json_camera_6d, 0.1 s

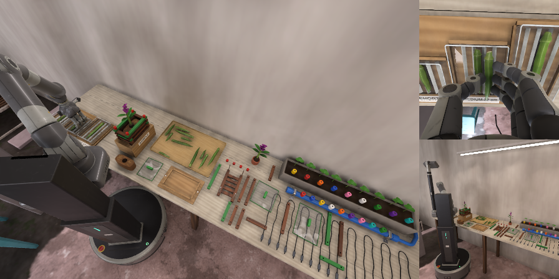R -931 -126 1342, -6 58 81, 89 41 -22, 11, tips 0 -19 176, 30 15 178, 0 15 178, -30 15 178. Base. Camera 1139, 6 -58 -81
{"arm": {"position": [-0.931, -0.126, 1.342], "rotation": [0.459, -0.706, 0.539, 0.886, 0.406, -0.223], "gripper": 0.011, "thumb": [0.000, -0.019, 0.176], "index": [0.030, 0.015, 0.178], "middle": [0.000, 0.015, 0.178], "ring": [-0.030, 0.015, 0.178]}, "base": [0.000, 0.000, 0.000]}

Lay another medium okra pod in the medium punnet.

{"arm": {"position": [-0.932, -0.121, 1.347], "rotation": [0.459, -0.706, 0.539, 0.886, 0.405, -0.223], "gripper": 0.000, "thumb": [0.000, -0.012, 0.173], "index": [0.030, 0.012, 0.177], "middle": [0.000, 0.012, 0.177], "ring": [-0.030, 0.012, 0.177]}, "base": [0.000, 0.000, 0.000]}
